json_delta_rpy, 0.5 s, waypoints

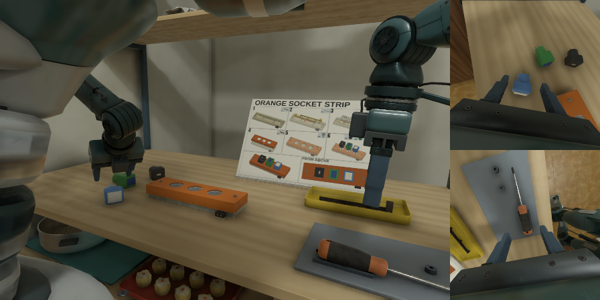R 292 -363 142, 1 6 -100, -97 24 1, 60. L 431 198 82, 48 52 -71, 74 -67 0, 66. Base. Camera -140 -244 281, 95 25 -20, 25 -97 1

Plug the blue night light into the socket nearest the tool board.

{"right": {"position": {"x": 0.0, "y": 0.1, "z": 0.0}}, "left": {"position": {"x": -2.7, "y": -0.3, "z": -51.3}, "rotation": {"roll": 0.0, "pitch": 0.0, "yaw": -2.2}}, "base": {"forward": -0.2, "left": -0.1, "turn_left": 0.0}}
